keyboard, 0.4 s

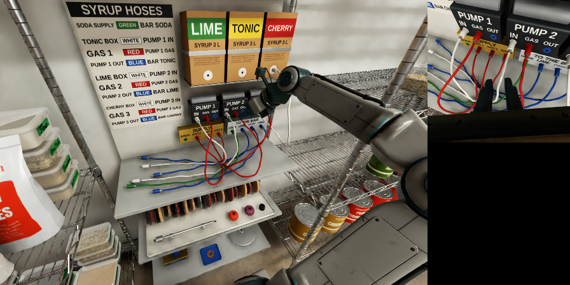R 114 290 614, -47 70 53, 73 -2 68, 18. Base. Head -23 34. Camera 531, 0 56 83, 100 0 0

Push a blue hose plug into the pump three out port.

> a85 f11 s47 q15
